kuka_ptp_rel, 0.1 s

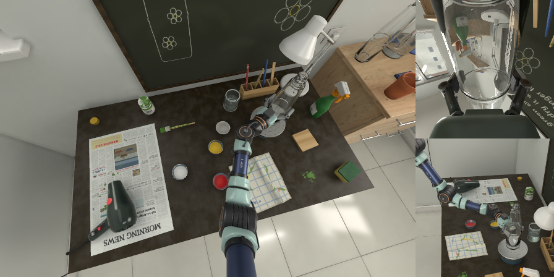R joints 25 27 59 -96 -38 97, 552 -414 210, 45 -89 0, 89 45 0, 85. Torso joints 277. Base. Camera 254 -13 784, 35 -8 -93, -23 -97 0

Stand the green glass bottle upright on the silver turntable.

PTP_REL {A1 -0.10, A2 0.16, A3 -0.64, A4 -0.57, A5 -0.14, A6 0.75}
GRIP(74.8)
